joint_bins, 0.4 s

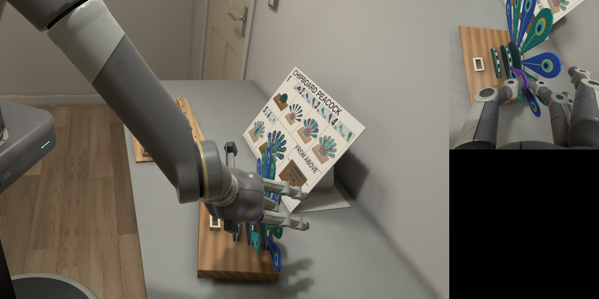R joints 30 35 23 109 44 44 -74, 662 64 162, 35 62 -70, 92 -6 40, 0, tips 0 -11 175, 30 95 176, 0 11 178, -30 94 176. Torso joints 752. Base. Camera 672 -567 694, -12 84 -53, 97 21 11

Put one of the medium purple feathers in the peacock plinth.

136 131 139 137 155 110 108 0 128 128 128 128 128 128 128 127 128 128 128 128 128 128 128 128
